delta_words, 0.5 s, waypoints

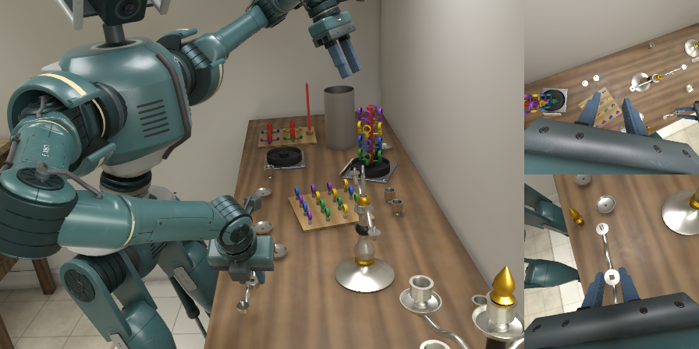R -74 556 762, 8 88 47, 99 -1 -15, 27. L 171 255 1084, 34 91 -25, -59 0 -80, 39. Base. Camera 1439, -4 41 91, 100 10 0

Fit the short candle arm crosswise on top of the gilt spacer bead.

R right 55 up 117 away 12 tipaway 1 cw 33 tipleft 1 close 27 L right 0
